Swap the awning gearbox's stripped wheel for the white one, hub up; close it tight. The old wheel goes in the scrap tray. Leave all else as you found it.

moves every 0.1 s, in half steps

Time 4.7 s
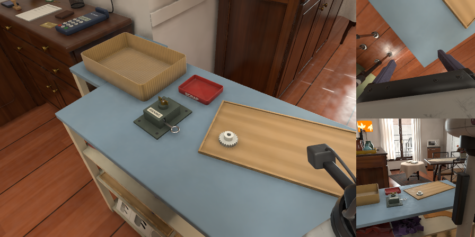C544 R548600280505599514589489544110e526562186

hold
B505502500
B516508500
B529515500
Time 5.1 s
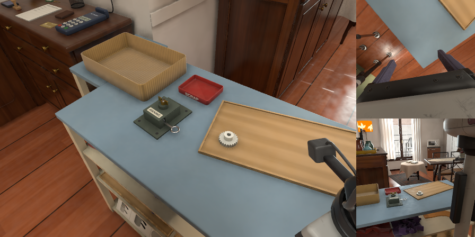C544 R549600284505599515589489544110e527562188

B536518500
B532516500
B519509500
hold
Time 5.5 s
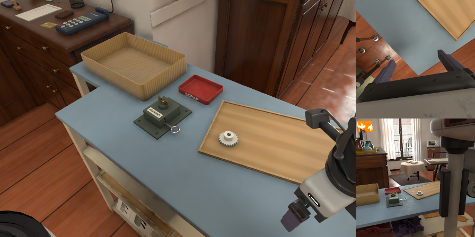C544 R554601296505599514589489544110e532562202

hold
hold
hold
hold
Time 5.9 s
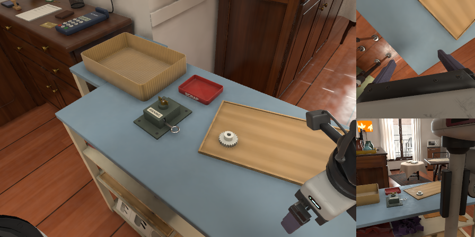C544 R553600295505599514589489544110e531562201

hold
R489492519511506501500
R474488543519512502500
R457486570520520505500
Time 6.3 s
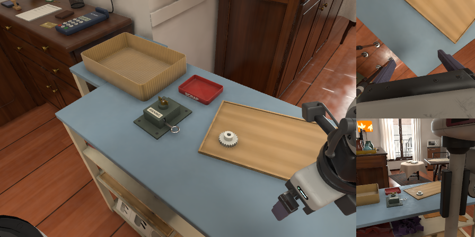C544 R550599301505597522592486537110e532563202

R442490592519526507500
R432494605516530509500
R429496606513530510500
R430498604508530510500
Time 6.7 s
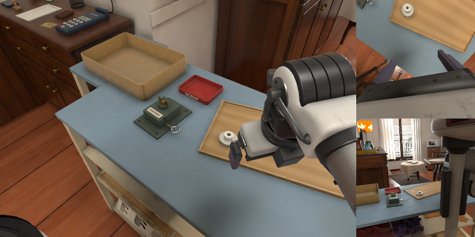C544 R536597323505595531598489515110e539559214

R430500604506532511500
R429502606506532511500
R430504604503532512500
R430506604501530512500
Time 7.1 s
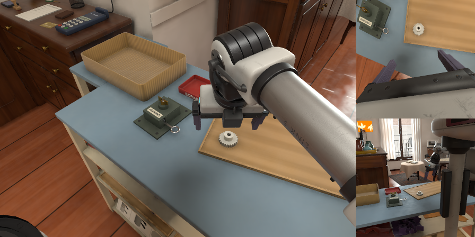C544 R521598345505595532600498492110e545550238

R430506604501530512460e509474629
R430508604499532511460e501482632
R431510602499532513460e489484634
R431514602497532512460
